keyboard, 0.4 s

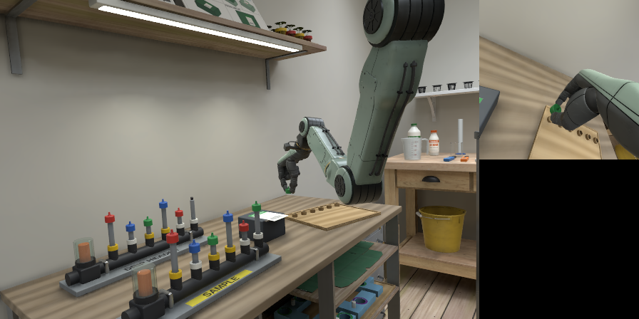R 173 244 1298, -1 100 5, -44 -5 90, 8, tips 19 38 149, 21 76 150, 8 53 76, -14 51 68. Base. Camera 378, -1 10 100, 100 6 0

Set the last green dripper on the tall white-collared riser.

> a82 r20 s42 q13 x8
